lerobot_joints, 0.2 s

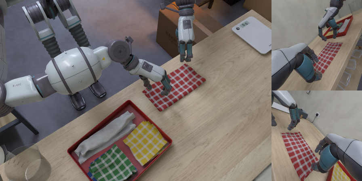R joints 102 28 -86 113 33 -64 60, 702 135 931, 20 10 -97, 81 54 22, 44, tips 21 26 153, 30 90 154, 6 90 155. L joints 93 86 -80 125 62 -31 21, 629 342 933, 22 -8 -97, -84 49 -23, 44, tips 21 -26 153, 30 -90 154, 6 -90 154. Torso joints 430. Base. Camera 1067 -233 1790, -41 29 -87, 58 81 0
{"right_j1.pos": 101.9, "right_j2.pos": 27.8, "right_j3.pos": -85.7, "right_j4.pos": 113.0, "right_j5.pos": 33.1, "right_j6.pos": -64.1, "right_j7.pos": 59.5, "right_grip.pos": 37, "right_thumb_x.pos": 21.4, "right_thumb_y.pos": 25.8, "right_thumb_z.pos": 153.3, "right_index_x.pos": 29.8, "right_index_y.pos": 89.6, "right_index_z.pos": 154.2, "right_middle_x.pos": 5.6, "right_middle_y.pos": 90.0, "right_middle_z.pos": 154.6, "left_j1.pos": 93.5, "left_j2.pos": 86.1, "left_j3.pos": -79.6, "left_j4.pos": 125.3, "left_j5.pos": 62.3, "left_j6.pos": -31.1, "left_j7.pos": 20.6, "left_grip.pos": 37, "left_thumb_x.pos": 21.3, "left_thumb_y.pos": -25.9, "left_thumb_z.pos": 153.1, "left_index_x.pos": 29.7, "left_index_y.pos": -89.9, "left_index_z.pos": 154.5, "left_middle_x.pos": 6.0, "left_middle_y.pos": -90.1, "left_middle_z.pos": 154.4, "t1.pos": 429.6, "forward.pos": 0.0, "left.pos": 0.0, "turn_left.pos": 0.0}

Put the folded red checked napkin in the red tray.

{"right_j1.pos": 104.7, "right_j2.pos": 28.4, "right_j3.pos": -86.4, "right_j4.pos": 106.9, "right_j5.pos": 45.0, "right_j6.pos": -53.4, "right_j7.pos": 46.6, "right_grip.pos": 37, "right_thumb_x.pos": 21.5, "right_thumb_y.pos": 26.1, "right_thumb_z.pos": 153.3, "right_index_x.pos": 29.8, "right_index_y.pos": 89.7, "right_index_z.pos": 154.2, "right_middle_x.pos": 5.6, "right_middle_y.pos": 90.0, "right_middle_z.pos": 154.6, "left_j1.pos": 95.2, "left_j2.pos": 84.1, "left_j3.pos": -79.0, "left_j4.pos": 121.3, "left_j5.pos": 80.9, "left_j6.pos": -33.4, "left_j7.pos": 0.0, "left_grip.pos": 37, "left_thumb_x.pos": 21.5, "left_thumb_y.pos": -26.2, "left_thumb_z.pos": 153.1, "left_index_x.pos": 29.6, "left_index_y.pos": -90.0, "left_index_z.pos": 154.4, "left_middle_x.pos": 6.0, "left_middle_y.pos": -90.1, "left_middle_z.pos": 154.4, "t1.pos": 429.7, "forward.pos": 0.0, "left.pos": 0.0, "turn_left.pos": 0.0}
